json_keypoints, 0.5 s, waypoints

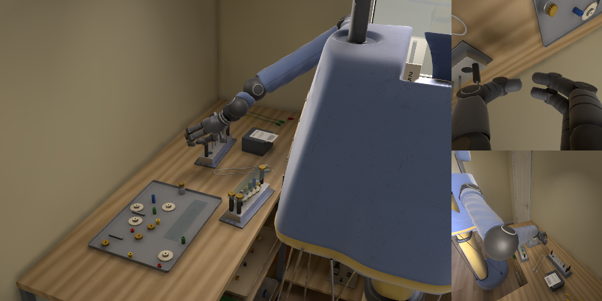R 690 -492 173, 70 2 -71, 40 81 42, 16, tips 0 -20 159, 15 18 160, -15 18 161. Base. Camera -69 1045 1127, 32 -80 -50, -93 -38 1
{"arm": {"points": [605.3, -494.0, 258.3, 682.4, -506.4, 165.5, 696.8, -477.4, 180.4], "thumb": [0.0, -19.8, 158.7], "index": [15.2, 18.3, 160.3], "middle": [-15.2, 18.3, 160.5]}, "base": [0.0, 0.0, 0.000]}

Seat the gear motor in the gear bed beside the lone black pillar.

{"arm": {"points": [629.9, -465.7, 275.0, 692.3, -482.0, 172.1, 687.2, -446.7, 169.7], "index": [15.2, 18.3, 160.2], "middle": [-15.2, 18.3, 160.4]}}
